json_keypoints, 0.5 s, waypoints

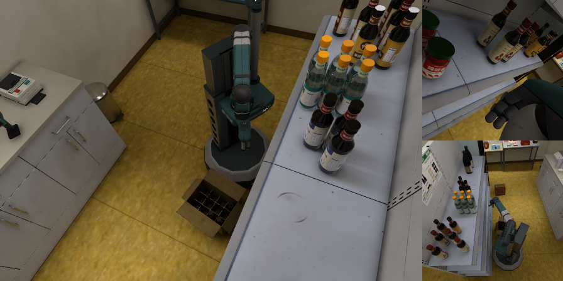R 399 -221 1070, -6 4 -100, 82 -57 -7, 35, tips 15 23 124, 21 73 125, 4 75 125. Base. Camera 900 -599 2104, -49 21 -85, 53 84 -10
{"arm": {"points": [406.1, -225.5, 1189.6, 376.1, -205.4, 1071.8, 421.4, -236.9, 1067.9], "thumb": [15.5, 23.4, 123.6], "index": [20.8, 72.6, 124.8], "middle": [4.2, 74.8, 125.1]}, "base": [0.0, 0.0, 0.000]}

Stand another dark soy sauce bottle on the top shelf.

{"arm": {"points": [400.5, -255.1, 991.3, 363.5, -229.6, 875.6, 413.1, -267.8, 868.5], "thumb": [15.5, 17.4, 124.6], "index": [20.8, 75.6, 125.8], "middle": [4.1, 75.8, 125.1]}}
